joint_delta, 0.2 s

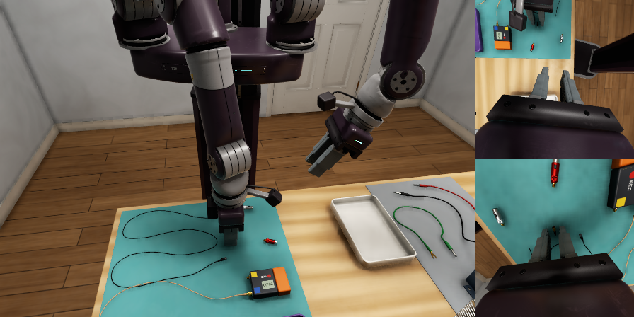R joints -34 68 13 77 0 22 116, 423 59 16, -1 -1 -100, 99 15 -1, 20. L joints 29 28 33 108 48 35 18, 341 235 164, 1 -49 -87, -100 -4 1, 26. Torso joints 812. Camera 820 97 552, -78 -4 -62, -6 100 0

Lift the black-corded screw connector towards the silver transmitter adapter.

R504506502497500494496500
